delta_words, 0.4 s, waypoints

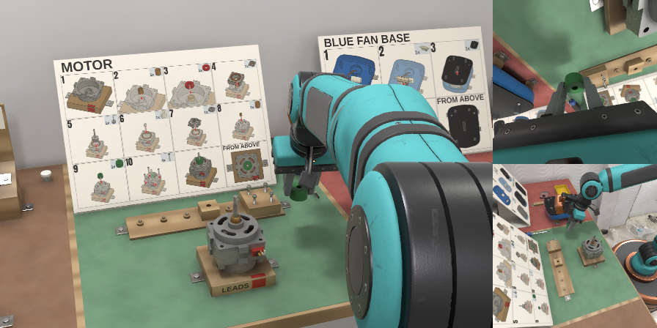R 106 552 905, -5 92 38, -99 0 -13, 32. Camera 655, 1 49 87, 100 -2 0

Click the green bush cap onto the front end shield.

R left 102 up 78 near 101 tipaway 0 close 32
